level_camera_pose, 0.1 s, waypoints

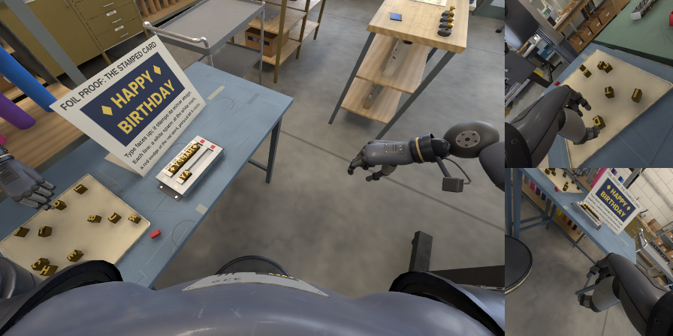R 312 478 271, -5 100 2, -93 -5 37, 21, tips 15 22 125, 15 72 126, 7 43 74, -10 40 66, -21 39 59. L -619 543 216, 3 100 -3, -73 5 68, 21, tips 15 -21 125, 15 -72 126, 7 -43 74, -10 -40 66, -21 -39 59. Base. Camera 600, 0 85 52, 100 0 0
R578620318495600502407495537021t500500500i500500500m500500500r500500500l500500500 L345636304503600497427505568021t500500500i500500500m500500500r500500500l500500500 B500500500

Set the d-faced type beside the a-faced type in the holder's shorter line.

R578620318495600502408495538021r500500499 L345641305503600497427505568022t500501500l499500500
